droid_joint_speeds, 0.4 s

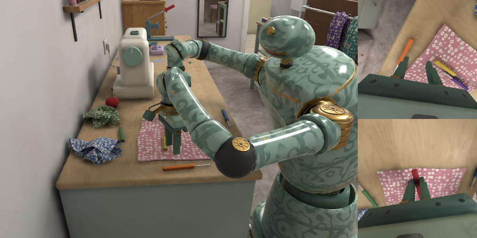R joints 126 39 -84 106 145 -125 12, 560 -166 209, 0 0 -100, -99 -17 0, 13. L joints 114 29 -71 98 143 -138 -36, 589 126 194, 1 0 -100, 39 -92 0, 45. Torso joints 66. Base. Camera 622 902 686, -6 -89 -46, -100 7 0

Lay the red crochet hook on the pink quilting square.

[-0.02, -0.36, -0.11, -0.16, -0.17, 0.22, 0.43, 0.92, -0.08, 0.18, 0.04, 0.09, -0.03, 0.00, -0.75, 0.59, -0.001, 0.000, 0.000, 0.000]
